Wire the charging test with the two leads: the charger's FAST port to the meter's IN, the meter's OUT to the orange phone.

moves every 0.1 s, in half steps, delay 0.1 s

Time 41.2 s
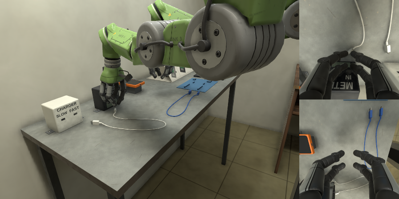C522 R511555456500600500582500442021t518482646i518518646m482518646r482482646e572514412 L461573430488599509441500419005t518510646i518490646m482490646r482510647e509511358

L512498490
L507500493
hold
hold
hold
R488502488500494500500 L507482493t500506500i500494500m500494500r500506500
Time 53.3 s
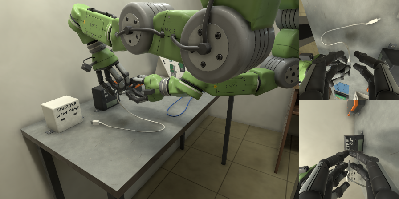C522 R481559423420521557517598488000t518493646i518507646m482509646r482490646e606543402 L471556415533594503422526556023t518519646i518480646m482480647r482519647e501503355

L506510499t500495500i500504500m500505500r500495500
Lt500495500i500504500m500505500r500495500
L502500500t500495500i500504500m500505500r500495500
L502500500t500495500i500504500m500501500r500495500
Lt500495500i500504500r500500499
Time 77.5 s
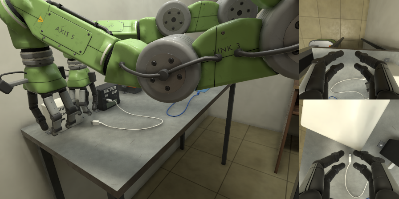C522 R442569405500600500518500598021t518481646i518518647m482518646r482482646e519499402 L441554353500600500418499558027t518521647i518479647m482479646r482522647e510517327

hold
hold
R504508501
R504520501
R503534504500502502500
R503542504t500502500i500497500m500498500r500502500
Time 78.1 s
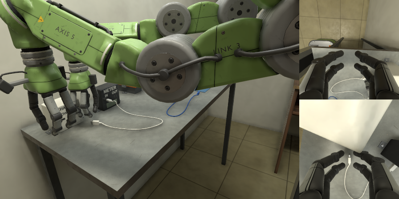C522 R442573405500600500519500598021t518481646i518518647m482518646r482482646e519501402 L441554353500600500418499557027t518521647i518479647m482479646r482522647e510517327

R505538503500502500500t500504500i500495500m500496500r500504500
R504530501i500495500r500504500
R504518499t500504500i500495500m500496500r500504500
R504508499t500504500i500495500m500496500r500505500
R504502499i500495500m500496500
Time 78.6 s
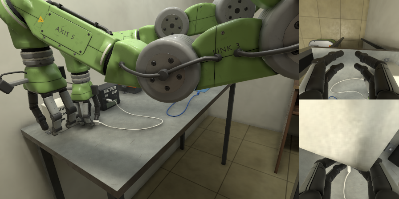C522 R442581405500600500519500598010t518487646i518512647m482513646r482486646e518503402 L441555353500600500418499557027t518521647i518479647m482479646r482522647e510517327

R504500501t500504500i500495499m500496500r500505500
Rt500504500i500494499m500496500r500505500
Ri500495500m500501500r500499500
Rt500504500r500500499
Rt500504500
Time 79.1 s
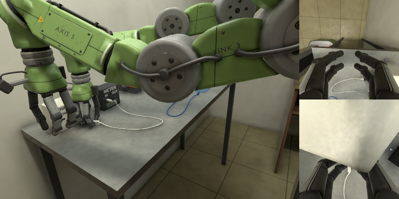C522 R442581405500600500519500598000t518491646i518506647m482512647r482488647e518503402 L441554353500600500418499557027t518521647i518479647m482479646r482522647e510517327

R504496499t500504500
R504492499t500501499i500496498m500496499r500504499
R504480501500504502500t500502498i500493497m500494498r500505498
R504470501503510506500t500503498i500492497m500493498r500506498
R507460503509524515500
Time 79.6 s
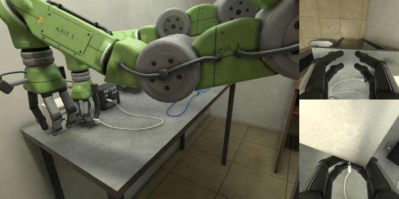C522 R442577406498600501523500597000t518492646i518504647m482511646r482489646e520504402 L441555353500600500418499557027t518521647i518479647m482479646r482522647e510516327

R511456504515540524500
R521456506517556537500 L505496503
R532460508515568548500 L508494511500500498500
R545468510510572555500 L516492534501500496500
R553474510505572560500i500495497 L523488559500500492500
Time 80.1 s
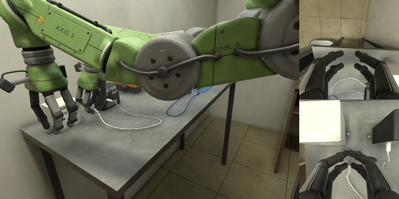C522 R446567408471594519564504577000t518492646i518504647m482511646r482489646e538517398 L442554355501600501418501557027t518521647i518479647m482479646r482522647e510516328

R557480510500568563500 L530484584502500487500
R557484510496564566500t500503498 L536480603504500487500
R557488510491560571500i500495498 L539478611503498485500
R556490508486554576500 L541478608503498485500
R556492508482546577500t500503499 L541482602503498485500
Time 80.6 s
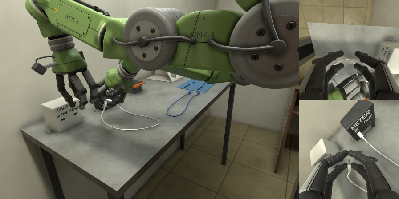C522 R460561411439567543579555528000t518492646i518504646m482511646r482489646e570536396 L451549381513599502418510557027t518521647i518479647m482479646r482522647e505506336

R554494506480540579500 L542490594503498485500
R548496505478534577500i500496498 L539500576505498485500
R541498502479526573500 L535508559506500487500
R529500501484516556500t500503499 L527510536504500489500
R518500499489508537500 L516508519
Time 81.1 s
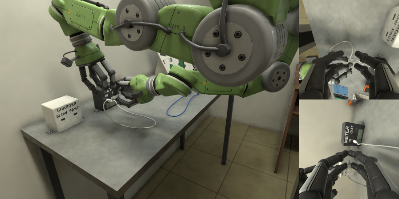C522 R473559414421526556525596491000t518492646i518504646m482511646r482489646e596545401 L461549403527596504420520557027t518521647i518479647m482479646r482522647e501499348

R510500498495502519500 L508504509502498498500
hold
hold
L502500498
hold
hold
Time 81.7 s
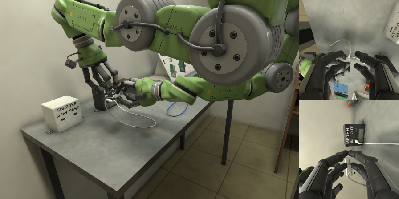C522 R474559414420521556517598488000t518492646i518504646m482511646r482489646e598546401 L462550404528596505420521556027t518521647i518479647m482479646r482522647e501500349

Ri500496498 L502498498
hold
Rt500502498
hold
R500500498
R500500498500502500500t500502499 L500500498
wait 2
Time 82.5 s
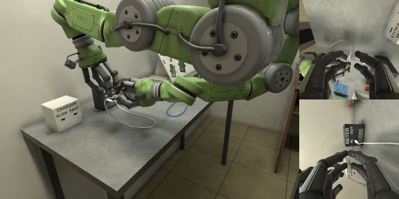C522 R474559414420521557517598488000t518491646i518504646m482511646r482489646e597546401 L462550404528596505420521556027t518521647i518479647m482479646r482522647e500500348

hold
L504508499502504500500
L506518501504506499500
L508528500504506499500
L511534502504508499500t500497500i500503500m500502500r500497500
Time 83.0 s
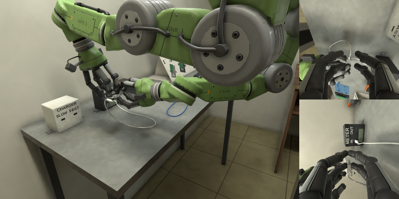C522 R474559413420521557517598488000t518491646i518504646m482511646r482489646e597546401 L463554404529596506422520559027t518521647i518479647m482479646r482522647e501503348

L511532502504508499500t500495500i500505500m500504500r500495500
L508522500t500495500r500495500
L506512499t500495500i500505500m500504500r500495500
Lt500495500i500505500m500504500r500495500
L502500500t500495500i500505500m500504500r500495500
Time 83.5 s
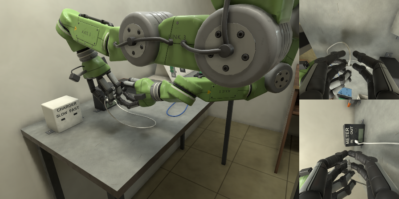C522 R474559413420521557517598488000t518491646i518504646m482511646r482489646e597546401 L464560404530595507424519562014t518514647i518485647m482484646r482515647e502507348

Lt500495500i500505500m500504500r500494500
Lt500495500i500505500m500499500r500499499
Rm500495498 Lt500495500i500505500m500499500r500500499
Rt500499500i500502500m500498499r500502499 Lt500495500i500505500
Rt500493501i500510501m500504500r500496500 Lt500496500i500505500
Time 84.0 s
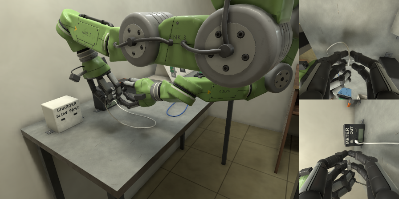C522 R474559413420521557517598488000t518491646i518504646m482511646r482489646e597546401 L464560405530595507424519562000t518507647i518491647m482483647r482514647e502507348

Rt500489501i500516501m500507500r500493500 Lt500497498i500506497m500507498r500493498
R508498500m500507501r500492501 Lt500488493i500519489m500521491r500479491
R521496504495500495500m500505500 L500498498500498500500t500493496i500511494m500513495r500487495
R535492512490500488500t500499500i500503500r500497500 L499500496498494500500t500482491i500524486m500527487r500473487
R546488526481500473500 L492500487495478505500t500473482i500537473m500540475r500460474
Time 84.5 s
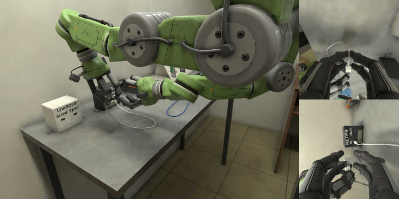C522 R476559414421525556520597486023t518480647i518519647m482518647r482482647e599545402 L464560404530595507423519561000t518505646i518494646m482485646r482512646e502507348

R550486541472500458500 L484502479490458510500t500471480i500540469m500543471r500458470
R550484550464502450500e507484493 L474504468486436513500e512514479
R547484554459502445500t500501500i500499500 L467506463485420515500
R541486557458500441500 L464510462486412515500
R539488558458500439500 L465510464491412516500
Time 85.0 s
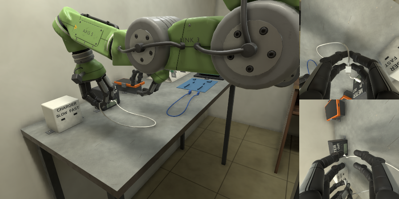C522 R491556428446574539561567457022t518481647i518519647m482519646r482481646e596539399 L456561396513599508401513501000t518504645i518494645m482486646r482511646e506510342

R540488560456500439500e434478508 L466516472493412516500e518524478
R540488562456500441500e442476517 L470522481497410515500e517532485
R538490562461502442500 L475530497501414516500
R533490557466502447500 L479536510503424516500
R526492542477502466500 L483534517504446511500
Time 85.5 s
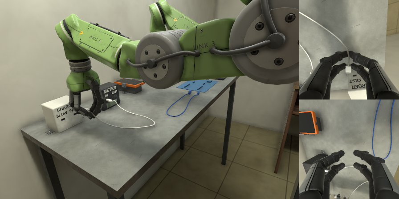C522 R502555443491599505582510443021t518481647i518519647m482519646r482481646e571523408 L447569393492599508430501429000t518504645i518494645m482486646r482511646e510516338

R521494525488502482500 L485526517503466507500m500542472
R512496510496502491500 L490516512503484504500
R506498501 L495504507
L498500502
hold
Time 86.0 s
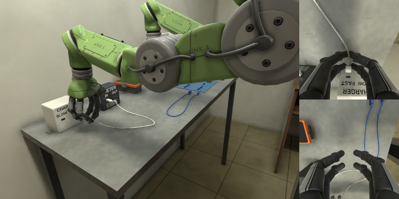C522 R505554447500600500582500442021t518481647i518519647m482519646r482481646e569517411 L444573396488599509442500418000t518504645i518494645m482486646r482511646e509517340

hold
hold
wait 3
L496498501500502498500
L491498504501502496500
L487500507501504496500
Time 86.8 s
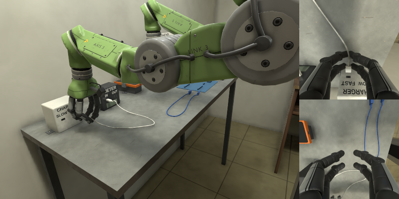C522 R505554447500600500581500442021t518481647i518519647m482519646r482481646e569517411 L443573397489599509441501419000t518504645i518494645m482486646r482511646e507517341

L485500509502504498500
L489498508
L491498508
L491498508500500500500
L489498508
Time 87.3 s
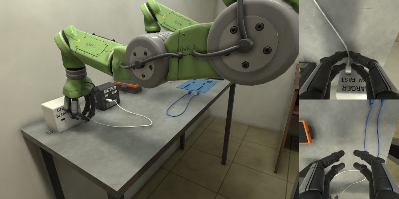C522 R505554447500600500581500442021t518481647i518519647m482519646r482481646e569517411 L439573399491599509440502420000t518504645i518494645m482486646r482511646e504516343

L486494511
L482494514
L484494511r500459471
L488494510
L493496505
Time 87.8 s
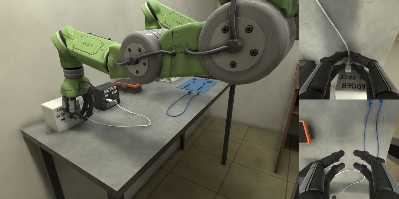C522 R505554446500600500582500442021t518481647i518519647m482519646r482481646e568517411 L437573400492599509440502420000t518504645i518494645m482486646r482511646e501515345

L496496503502500502500
L496496503
L498496502
hold
hold
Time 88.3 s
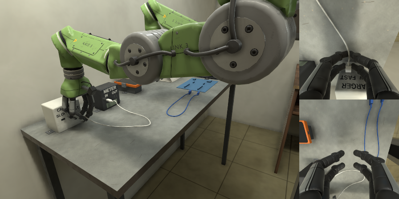C522 R505554447500600500581500442021t518481647i518519647m482519646r482481646e568517411 L437573400492599509439502421000t518504645i518494645m482486646r482511646e502515345

hold
L502498500
L504498497
L504498497500500500500
hold
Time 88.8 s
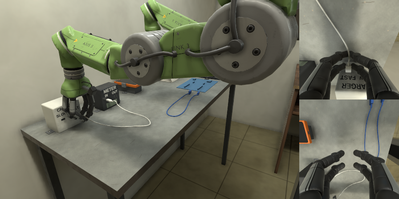C522 R505554447500600500581500442021t518481647i518519647m482519646r482481646e568517411 L438573400491599510439502420000t518504645i518494645m482486646r482511646e502515344

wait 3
Lt500476484i500536474m500539476r500462475
Lt500491494i500518489m500523489r500479489
Lt500510500i500494499m500501499r500501499
Lt500517501i500484501m500493501r500510501
L504496497i500484502m500492501r500511501
L505488495m500492501r500510501
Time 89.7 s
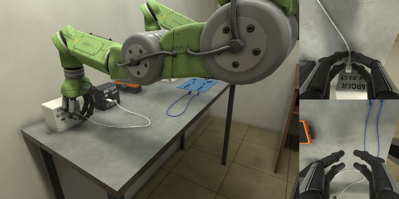C522 R505554447500600500581500442021t518481647i518519647m482519646r482481646e569517411 L438573400491599509439502420005t518512645i518491644m482484646r482514646e502515344

L512466490m500496500r500504500
L521446482t500503501i500496501m500498500r500502500
L537432467497500496500t500508500i500492500m500494500r500506500
L551426448493500493500t500512500i500488500m500489500r500511500e528486474
L560436430490500492500e533502467
